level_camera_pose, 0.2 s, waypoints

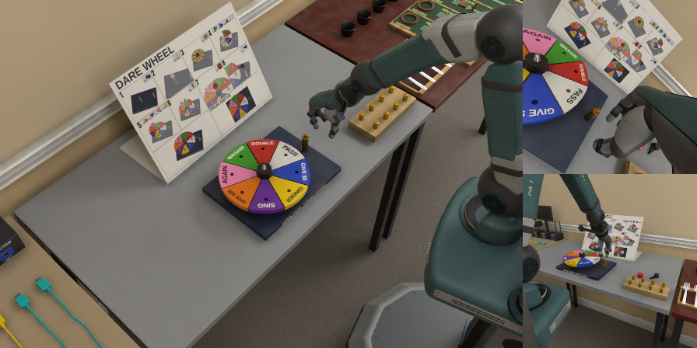R 151 1108 1019, 7 99 -9, -69 12 71, 22, tips 15 21 124, 15 72 125, 7 43 75. Base. Camera 1224, 0 78 62, 100 1 0
R538777505507599491431512571022t500500500i500500500m500500500 B500500500

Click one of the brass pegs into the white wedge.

R552778513503600496439505579014t501508499i501493499m500500498
